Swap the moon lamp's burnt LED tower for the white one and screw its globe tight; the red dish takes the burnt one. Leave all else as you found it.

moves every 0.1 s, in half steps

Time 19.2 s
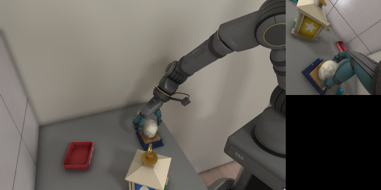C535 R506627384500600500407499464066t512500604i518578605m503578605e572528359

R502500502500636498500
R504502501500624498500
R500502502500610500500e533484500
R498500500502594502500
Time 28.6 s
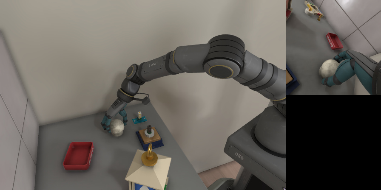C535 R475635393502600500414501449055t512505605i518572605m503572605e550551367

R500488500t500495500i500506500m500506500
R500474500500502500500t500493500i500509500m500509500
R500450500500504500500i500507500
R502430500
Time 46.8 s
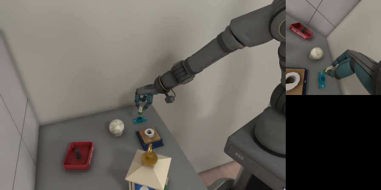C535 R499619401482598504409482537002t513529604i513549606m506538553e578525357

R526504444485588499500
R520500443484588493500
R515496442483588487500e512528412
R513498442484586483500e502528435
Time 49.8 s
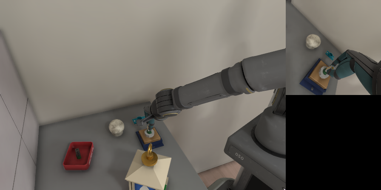C535 R506627385498600503472497596000t514530604i513548605m506538554e576537331

R500512498
R500516498
R498516498
R498518500
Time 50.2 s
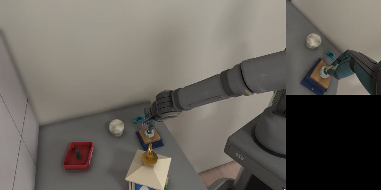C535 R506628385498600503472497596000t514530604i513548605m506538553e575537331

R498518500
R500518500
R500514500
hold
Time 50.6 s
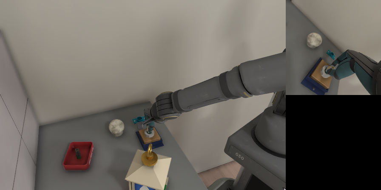C535 R506629385498600503472497596000t514530604i513548605m506538553e575538330

R500508500
R500502500
R500498500
R500496500
R500494500
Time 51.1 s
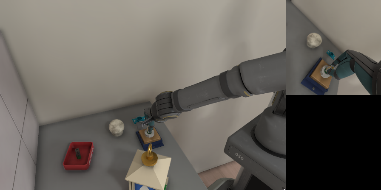C535 R506629385498600503472497596000t514530604i513548605m506538553e575538331

R500494500
R498494500
hold
hold
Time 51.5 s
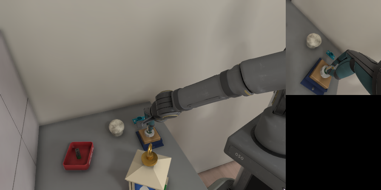C535 R506628385498600503472497596000t514530604i513548605m506538553e575537331

hold
R500502500
R500504500
R500506500
hold
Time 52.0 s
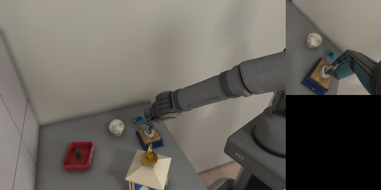C535 R506629384498600503472497596000t514530604i513548605m506538553e575538331

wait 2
R500500500500498500500t501514495i502485494
R500500500500496500500t500499500i500499500
Ri500501500
R500498500t500499500i500501500
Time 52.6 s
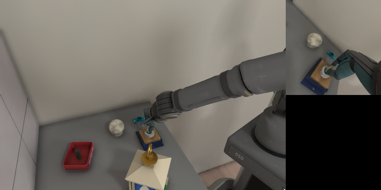C535 R506629385498600503471497596003t513528604i513550606m506538553e575538331

R500490500500502500500t500499500i500502500
R498476500t500498500i500502500
R496458501500494498500t500491500i500509500m500499504
R490448502500482498500t500490500i500510500
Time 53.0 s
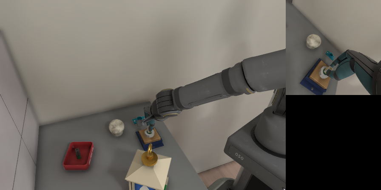C535 R506626384498600503471497596007t513526604i513553606m506537553e577536331

R475452509500458498500m500499507
R458468512500434498500
R442484517499412496500m499500505
R434496519499402496500
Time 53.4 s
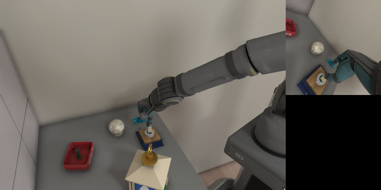C535 R501620386499600502445498584019t513517604i513561606m506536560e578530339

R432498519500402498500
R436498518500408500500
R438496518500414502500t499500500m500500501e483488636
R442496517498418502500e486500637
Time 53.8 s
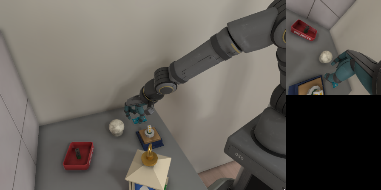C535 R492621388501600502412500547019t513517604i513561606m505536562e575526358

R442496517498420500500e485512635
R440496518498420500500e484528640
R434496517496414501500e479546643
R434494517494424503500e477554625
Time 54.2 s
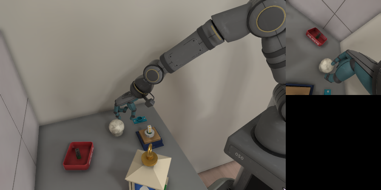C535 R483621391502600502400502506019t512517604i513561606m505536562e572529378

R444494515494444503500e477550592
R460496512496468503500
R477498506498484502500
hold
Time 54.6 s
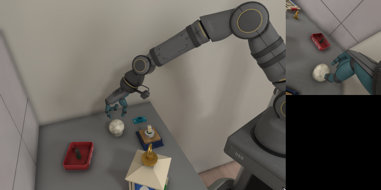C535 R476620393501600501402501482019t512517604i513561606m505536562e568536389

R496500501
hold
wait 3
R500500498
R499498496
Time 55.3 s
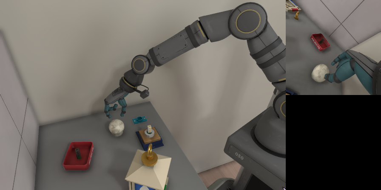C535 R475621393500600500402500481019t512517604i513561606m505536562e568536390

hold
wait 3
Ri500501500
Rt500494501i500508501m500501509
Rt500484502i501517501m499510528
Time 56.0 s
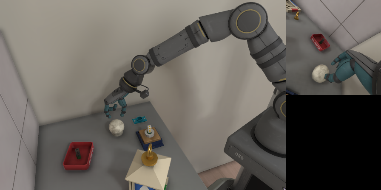C535 R475620393500600500402500481021t512516605i513563606m505536564e568536390

Rt500476500i503521500m498535541
Rt501478498i503519498m498547535
Ri504513497m500541517
Rm500527502
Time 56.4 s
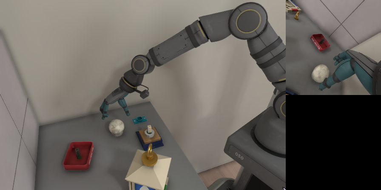C535 R475620393500600500402500481077t513492604i516586605m503577607e568536390

Rt500497499
Rm500507499
R498506498t500505501i500496500m500497500
R498516498t500511503
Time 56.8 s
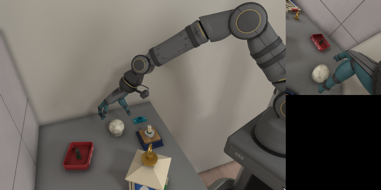C535 R475620393500600500402500481081t513490604i518586605m503589605e568536390

R498534498t500505501i500499500m500497500
R498552498t500505501i500502499m500499500
R500560498t500514502i500496501m500496501
R500558498t500498499i500503498m500499500
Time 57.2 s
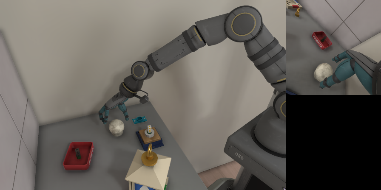C535 R475627392500600500402500481070t513499606i517580607m503584605e566539391

R500548498t500506501i500501500m500496500
R500536498t500513500i500495501m500494500
R498524498t500494499i500504499m500501500
R500516498i500504498
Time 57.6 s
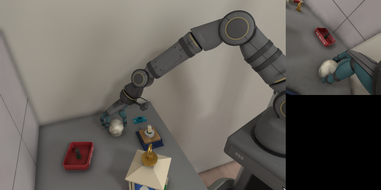C535 R475633392500600500402500481057t513508607i517577607m503579606e564542393

hold
Ri500504498
Ri500505498
hold
hold
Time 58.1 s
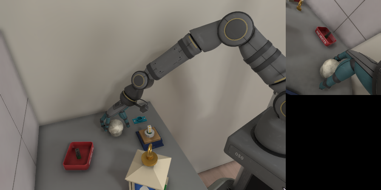C535 R475634392500600500402500481074t513495605i517581607m503583605e564543393

R496500501t500503500i501502499m500497500
R494500499
R494500499m500497500
hold
hold
